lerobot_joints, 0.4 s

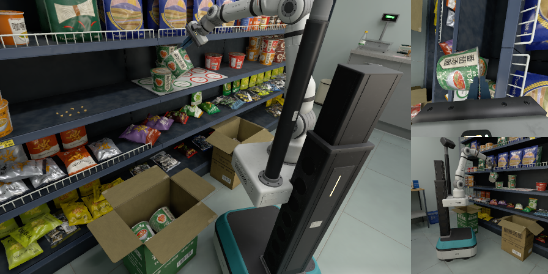R joints -30 12 93 -152 -33 52, 588 366 1107, 47 56 -68, 44 52 73, 3. Torso joints 366. Base. Camera -624 585 1330, 81 -25 -52, -25 -96 8
{"j1.pos": -29.6, "j2.pos": 12.0, "j3.pos": 93.0, "j4.pos": -151.8, "j5.pos": -33.1, "j6.pos": 51.5, "grip.pos": 3, "t1.pos": 366.5, "forward.pos": 0.0, "left.pos": 0.0, "turn_left.pos": 0.0}

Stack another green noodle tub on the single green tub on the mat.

{"j1.pos": -27.7, "j2.pos": 12.0, "j3.pos": 89.6, "j4.pos": -152.2, "j5.pos": -34.9, "j6.pos": 52.7, "grip.pos": 0, "t1.pos": 366.5, "forward.pos": 0.0, "left.pos": 0.0, "turn_left.pos": 0.0}
